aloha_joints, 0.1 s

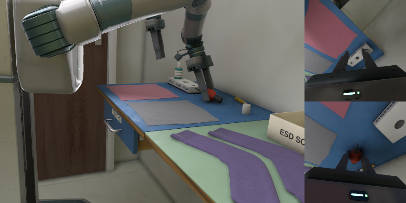R joints 112 -12 -123 83 -80 76 -47, 624 72 837, 30 -29 -91, 72 70 1, 43. L joints 127 74 -109 135 -80 82 -144, 455 327 960, 24 -11 -97, 40 91 0, 52. Torso joints 569. Base. Camera 234 -1080 1139, 13 95 -27, 99 -12 6
[2.210, 1.297, -1.897, 2.348, -1.396, 1.432, -2.514, 0.40, 1.962, -0.206, -2.139, 1.440, -1.403, 1.318, -0.817, 0.34, 0.569, 0.000, 0.000, 0.000]

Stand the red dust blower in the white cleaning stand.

[2.210, 1.298, -1.897, 2.349, -1.396, 1.432, -2.514, 0.40, 2.007, -0.209, -2.102, 1.428, -1.370, 1.359, -0.841, 0.32, 0.569, 0.000, 0.000, 0.000]
